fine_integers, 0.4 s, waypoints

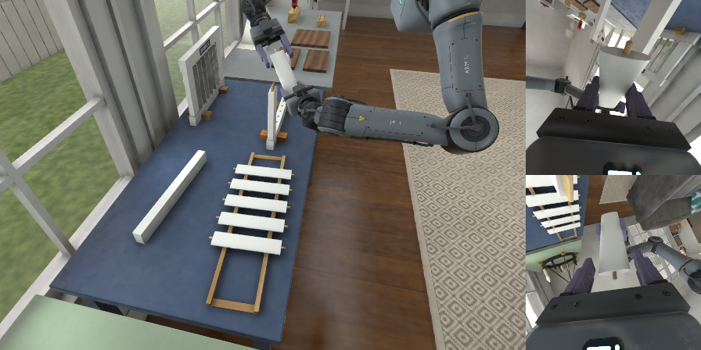R 426 160 371, -54 69 -48, -84 -45 29, 70. L 372 209 292, 43 -89 -12, 85 45 -28, 47. Base. Camera 286 1113 767, 14 -71 -68, -98 -20 0
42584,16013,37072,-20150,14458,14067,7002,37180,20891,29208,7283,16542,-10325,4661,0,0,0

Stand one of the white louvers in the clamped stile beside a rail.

42662,16021,37081,-20148,14462,14054,756,37184,20887,29220,7284,16538,-10326,3662,5,0,0
